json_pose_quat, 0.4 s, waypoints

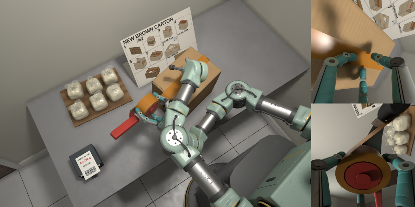R 615 147 306, 100 6 -1, -6 83 -55, 99, tips 0 -54 146, 44 33 147, -59 24 146. L 626 -125 253, 33 -38 -86, 81 -35 47, 41, tips 0 30 147, 23 -12 145, -26 -15 147. Base. Camera 294 396 1252, 30 -27 -92, -67 -74 0
{"right": {"position": [0.615, 0.147, 0.306], "rotation": [0.680, -0.227, 0.673, -0.182], "gripper": 0.099, "thumb": [0.000, -0.054, 0.146], "index": [0.044, 0.033, 0.147], "middle": [-0.059, 0.024, 0.146]}, "left": {"position": [0.626, -0.125, 0.253], "rotation": [0.257, 0.819, 0.511, 0.044], "gripper": 0.041, "thumb": [0.000, 0.030, 0.147], "index": [0.023, -0.012, 0.145], "middle": [-0.026, -0.015, 0.147]}, "base": [0.000, 0.000, 0.000]}

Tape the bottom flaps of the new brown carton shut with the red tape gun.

{"right": {"position": [0.616, 0.126, 0.293], "rotation": [0.682, -0.220, 0.675, -0.175], "gripper": 0.084, "thumb": [-0.001, -0.025, 0.141], "index": [0.019, 0.020, 0.143], "middle": [-0.015, -0.003, 0.136]}, "left": {"position": [0.625, -0.126, 0.251], "rotation": [0.256, 0.819, 0.511, 0.043], "gripper": 0.046, "index": [0.028, -0.017, 0.147]}}
